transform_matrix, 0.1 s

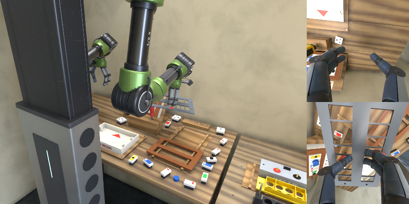R 398 -165 227, 2 15 -99, -82 -56 -10, 25, tips 0 -21 145, 12 22 146, -12 19 146. L 374 268 251, 0 0 -100, 0 100 0, 60, tips 0 39 146, 12 -38 147, -12 -38 147. Base. Camera -527 -574 676, 80 44 -41, 49 -87 3
right matrix: 0.572 -0.820 0.019 0.398 -0.813 -0.563 0.150 -0.165 -0.112 -0.101 -0.989 0.227; gripper: 0.025; thumb: 0.000 -0.021 0.145; index: 0.012 0.022 0.146; middle: -0.012 0.019 0.146
left matrix: -1.000 -0.003 -0.001 0.374 -0.003 1.000 0.003 0.268 0.001 0.003 -1.000 0.251; gripper: 0.060; thumb: 0.000 0.039 0.146; index: 0.012 -0.038 0.147; middle: -0.012 -0.038 0.147
base: 0.000 0.000 0.000

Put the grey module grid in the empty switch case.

right matrix: 0.863 -0.505 -0.004 0.357 -0.504 -0.862 0.062 -0.127 -0.034 -0.052 -0.998 0.244; gripper: 0.010; thumb: 0.000 -0.009 0.141; index: 0.012 0.011 0.143; middle: -0.012 0.012 0.144
